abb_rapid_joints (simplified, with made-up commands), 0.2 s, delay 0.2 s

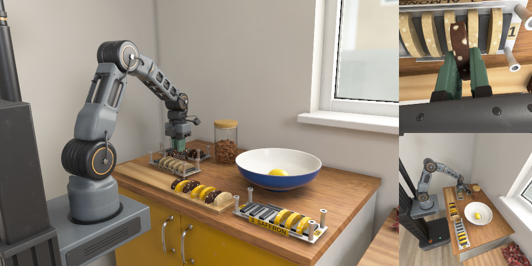R joints -10 22 106 -1 53 8, 490 71 994, -2 -1 -100, 4 -100 1, 14. Torso joints 518. Base. Camera -378 -805 1362, 73 64 -24, 65 -76 -3
MoveAbsJ [-9.6,21.8,105.8,-0.6,53.4,7.9], v10, fine, tool0;
g_MoveTo 13.5;
Set_torso [517.8];
Set_base [0.0,0.0,0.0];

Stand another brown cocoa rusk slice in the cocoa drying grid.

MoveAbsJ [-13.8,36.5,82.6,-0.2,61.4,11.2], v500, fine, tool0;
g_MoveTo 12.0;
Set_base [0.1,0.0,0.0];
